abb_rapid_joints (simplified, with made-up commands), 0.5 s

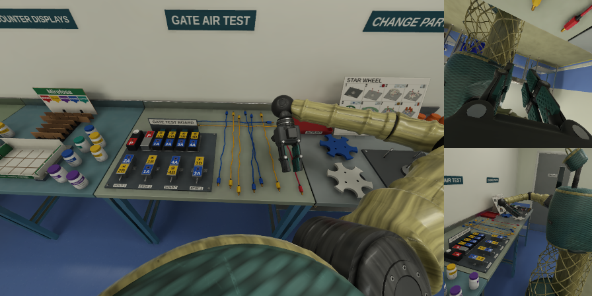R joints 127 94 44 122 -45 -115 65, 333 -452 166, -77 38 -52, -44 -90 0, 28. Torso joints 682. Base. Head -30 46. Camera 120 -43 671, 60 -35 -72, -50 -87 0
MoveAbsJ [126.9,93.9,44.4,122.4,-45.4,-115.0,65.1], v10, fine, tool0;
g_MoveTo 28.2;
Set_torso [681.6];
Set_base [0.0,0.0,0.0];
Set_head [-30.1,46.3];

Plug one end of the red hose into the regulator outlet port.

MoveAbsJ [105.7,94.3,62.0,120.2,-46.1,-115.0,61.4], v200, fine, tool0;
g_MoveTo 28.7;
Set_torso [680.6];
Set_head [-29.9,46.2];
